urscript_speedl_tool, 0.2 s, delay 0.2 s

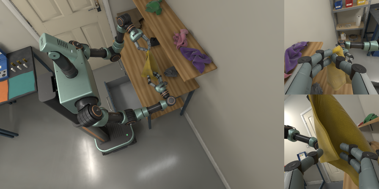R 5 1017 654, -55 -24 80, 73 33 60, 36, tips 0 -27 145, 12 26 147, -12 26 146. L -18 819 728, 61 44 -66, -79 26 -56, 0, tips 0 6 145, 12 -6 146, -12 -7 146. Base. Camera 2148, -6 90 44, 100 6 0

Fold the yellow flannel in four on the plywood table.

speedl(in_tool([0.000, -0.004, 0.014, 0.00, 0.00, 0.00]), a=5) # right
rq_move(206) # right
set_thumb([0.000, 0.011, 0.000]) # right
set_index([0.000, -0.010, 0.000]) # right
set_middle([0.000, -0.008, 0.000]) # right
speedl(in_tool([0.000, 0.000, 0.000, 0.00, 0.00, 0.00]), a=5) # left
rq_move(255) # left
set_thumb([0.000, 0.000, 0.000]) # left
set_index([0.000, 0.000, 0.000]) # left
set_middle([0.000, 0.000, 0.000]) # left
set_base([0.000, 0.000, 0.00])
